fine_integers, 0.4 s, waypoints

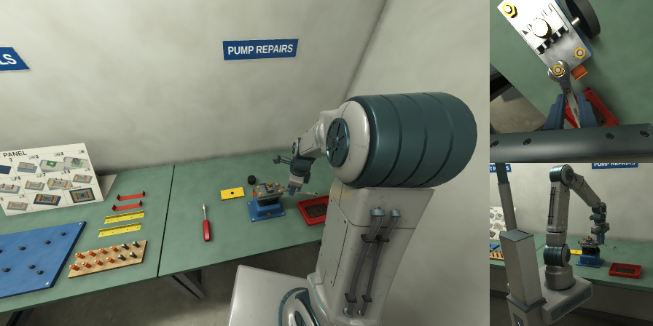R 462 50 171, 3 0 -100, 99 -17 3, 18. Base. Head 11 43. Camera 10 166 724, 72 14 -68, 19 -98 0
46166,5048,17096,23855,20135,336,1804,0,0,0,1890,7512

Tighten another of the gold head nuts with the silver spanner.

43893,5224,17096,26467,16905,-94,4,-7,0,-3,1870,7512
